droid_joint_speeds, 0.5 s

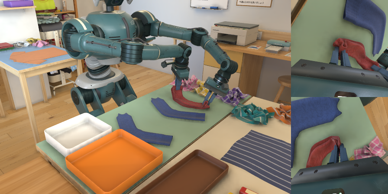R joints 88 -8 -99 78 -79 76 -156, 349 153 70, -20 12 -97, -85 48 23, 6. L joints 82 32 -99 64 114 -81 -34, 512 174 21, -30 -30 -91, -82 -41 41, 9. Torso joints 298. Base. Camera 1040 -816 565, -62 66 -42, 73 69 -1

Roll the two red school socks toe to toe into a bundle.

[-0.10, 0.10, 0.08, -0.19, 0.15, 0.05, -0.21, 1.00, -0.02, -0.01, 0.02, -0.06, 0.05, -0.04, -0.04, 0.94, 0.000, 0.000, 0.000, 0.000]
